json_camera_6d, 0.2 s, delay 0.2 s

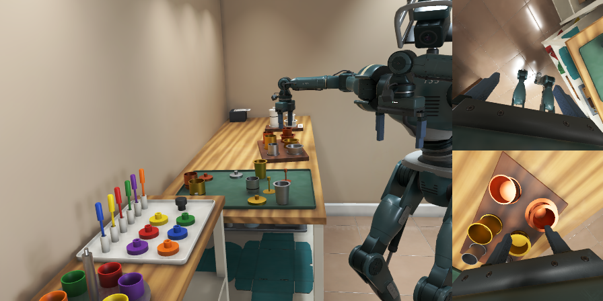R 301 -130 2022, 5 96 26, 68 -22 70, 68. L 474 -29 1093, 7 96 26, -53 -19 83, 110. Base. Camera 536, -7 -96 -26
{"right": {"position": [0.301, -0.130, 2.022], "rotation": [-0.729, -0.142, 0.669, 0.682, -0.225, 0.696], "gripper": 0.068}, "left": {"position": [0.474, -0.029, 1.093], "rotation": [-0.848, 0.191, -0.495, -0.527, -0.187, 0.829], "gripper": 0.110}, "base": [0.000, 0.000, 0.000]}

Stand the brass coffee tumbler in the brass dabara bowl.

{"right": {"position": [0.264, -0.104, 1.929], "rotation": [-0.762, -0.129, 0.634, 0.645, -0.228, 0.729], "gripper": 0.068}, "left": {"position": [0.474, -0.029, 1.093], "rotation": [-0.848, 0.191, -0.495, -0.527, -0.187, 0.829], "gripper": 0.110}, "base": [0.000, 0.000, 0.000]}
